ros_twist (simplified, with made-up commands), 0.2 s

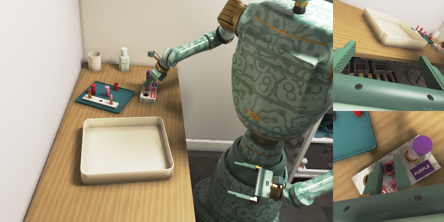R 195 -591 68, 24 -48 -84, -89 -45 1, 21. L 349 104 100, 51 -86 -7, -84 -51 19, 110. Camera 1052 468 904, -56 -58 -59, -76 64 9

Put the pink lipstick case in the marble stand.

right_twist: {linear: {x: -0.002, y: 0.003, z: -0.059}, angular: {x: 0.00, y: 0.00, z: 0.00}}
right_gripper: {position: 0.019}
left_twist: {linear: {x: 0.000, y: 0.000, z: 0.000}, angular: {x: 0.00, y: 0.00, z: 0.00}}
left_gripper: {position: 0.110}
